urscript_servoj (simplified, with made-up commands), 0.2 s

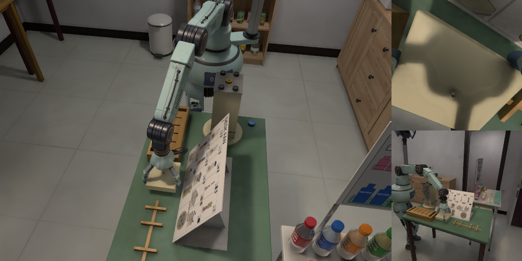R joints 31 73 53 3 50 -12, 561 -345 52, 1 -1 -100, 94 -34 1, 133, tips 0 -78 147, 64 36 147, -63 37 146. Torso joints 315. Base. Camera 1279 -392 1041, -68 16 -72, 21 98 3
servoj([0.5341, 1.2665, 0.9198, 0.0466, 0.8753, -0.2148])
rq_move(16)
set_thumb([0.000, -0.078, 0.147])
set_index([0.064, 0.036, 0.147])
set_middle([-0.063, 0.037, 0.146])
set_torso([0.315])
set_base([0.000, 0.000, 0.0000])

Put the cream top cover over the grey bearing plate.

servoj([0.5164, 1.1432, 1.0330, 0.0435, 0.8875, -0.1951])
rq_move(42)
set_thumb([0.000, -0.073, 0.148])
set_index([0.048, 0.032, 0.149])
set_middle([-0.046, 0.030, 0.149])
